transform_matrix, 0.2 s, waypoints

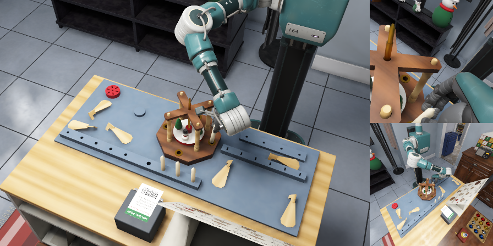R 489 -155 925, 1 -22 -97, -98 -21 4, 5, tips 15 37 124, 24 58 126, 6 55 126, -10 43 56, -22 42 51. Base. Camera 1282 65 1948, -58 -25 -78, -40 92 1
matrix: 0.213 -0.977 0.012 0.489 -0.952 -0.210 -0.224 -0.155 0.221 0.036 -0.975 0.925; gripper: 0.005; thumb: 0.015 0.037 0.124; index: 0.024 0.058 0.126; middle: 0.006 0.055 0.126; ring: -0.010 0.043 0.056; little: -0.022 0.042 0.051
base: 0.000 0.000 0.000

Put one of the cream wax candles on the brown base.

matrix: 0.213 -0.977 0.012 0.489 -0.952 -0.210 -0.224 -0.154 0.221 0.037 -0.975 0.922; gripper: 0.000; thumb: 0.016 0.050 0.120; index: 0.022 0.049 0.122; middle: 0.006 0.050 0.123; ring: -0.010 0.043 0.055; little: -0.021 0.041 0.051
